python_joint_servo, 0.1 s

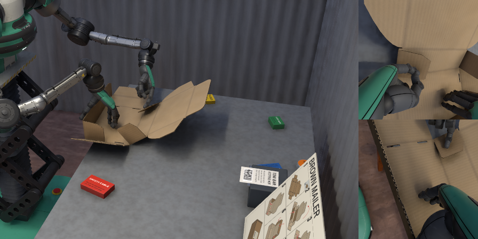R joints 35 28 -52 111 37 -93 22, 372 -51 821, -33 -24 -91, 74 54 -41, 96, tips 16 -11 124, 21 105 125, 3 108 125, -13 107 122, -28 103 103. L joints 30 32 -26 83 82 -79 46, 470 104 855, -49 -80 -35, -71 13 69, 0, tips 33 -78 94, 29 -108 122, 6 -40 64, -10 -38 59, -22 -38 54. Torso joints 281. Base. Camera 899 -1416 1727, -14 84 -53, 98 18 4
right.servo_j([0.607, 0.486, -0.916, 1.942, 0.642, -1.626, 0.375])
right.gripper.move(0.096)
right.move_thumb(0.016, -0.011, 0.124)
right.move_index(0.021, 0.105, 0.125)
right.move_middle(0.003, 0.108, 0.125)
right.move_ring(-0.013, 0.107, 0.122)
right.move_little(-0.028, 0.103, 0.103)
left.servo_j([0.525, 0.559, -0.453, 1.450, 1.427, -1.371, 0.808])
left.gripper.move(0.000)
left.move_thumb(0.033, -0.078, 0.094)
left.move_index(0.029, -0.108, 0.122)
left.move_middle(0.006, -0.040, 0.064)
left.move_ring(-0.010, -0.038, 0.059)
left.move_little(-0.022, -0.038, 0.054)
torso.move(0.281)
base.move(0.000, 0.000, 0.000)

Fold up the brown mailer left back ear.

right.servo_j([0.607, 0.481, -0.919, 1.913, 0.653, -1.623, 0.362])
right.move_thumb(0.014, -0.004, 0.125)
right.move_index(0.021, 0.106, 0.125)
right.move_middle(0.004, 0.117, 0.123)
right.move_little(-0.028, 0.104, 0.103)
left.servo_j([0.540, 0.533, -0.468, 1.406, 1.412, -1.357, 0.792])
left.move_thumb(0.032, -0.078, 0.095)
left.move_index(0.029, -0.110, 0.121)
